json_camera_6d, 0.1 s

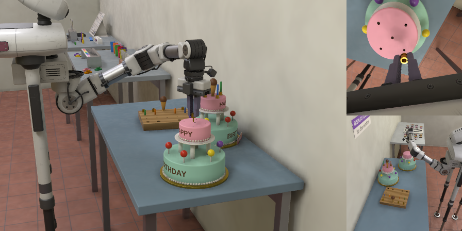R 71 -10 1531, 0 95 31, 78 19 -60, 14. Base. Camera 709, 0 -95 -30
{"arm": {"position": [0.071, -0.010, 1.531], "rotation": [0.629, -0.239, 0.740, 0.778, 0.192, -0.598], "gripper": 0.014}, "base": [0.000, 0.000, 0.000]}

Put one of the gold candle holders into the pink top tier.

{"arm": {"position": [0.071, -0.009, 1.532], "rotation": [0.629, -0.239, 0.740, 0.778, 0.192, -0.599], "gripper": 0.008}, "base": [0.000, 0.000, 0.000]}
